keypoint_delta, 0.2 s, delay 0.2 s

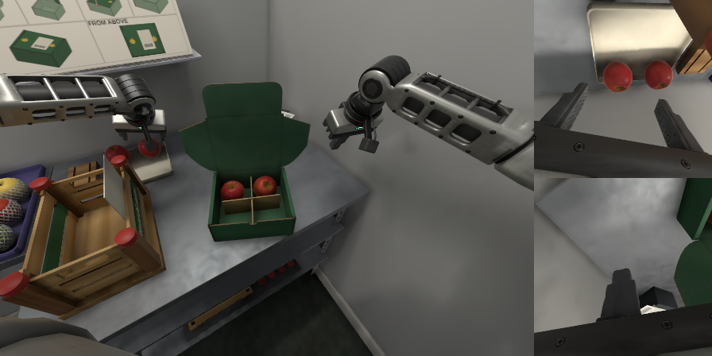R 182 323 439, -8 92 38, -97 2 -26, 0. L -365 344 506, -44 79 43, -88 -28 -37, 84. Base. Head 13 46. Camera 497, 0 72 70, 100 0 0

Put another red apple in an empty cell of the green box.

R500500500505501501496501499 L475548560502512472481484520 B500500500
